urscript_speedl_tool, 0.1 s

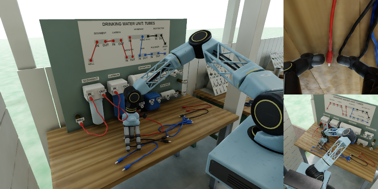R -94 620 796, -12 99 -3, 26 0 -96, 25, tips 0 -25 158, 30 125 157, 0 23 160, -30 125 157. Base. Camera 636, -1 39 92, 100 3 0

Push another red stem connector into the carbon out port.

speedl(in_tool([0.004, 0.003, 0.034, 0.00, 0.00, 0.00]), a=5)
rq_move(211)
set_thumb([0.000, 0.000, 0.000])
set_index([0.000, 0.000, 0.000])
set_middle([0.000, 0.000, 0.000])
set_ring([0.000, 0.000, 0.000])
set_base([0.000, 0.000, 0.00])
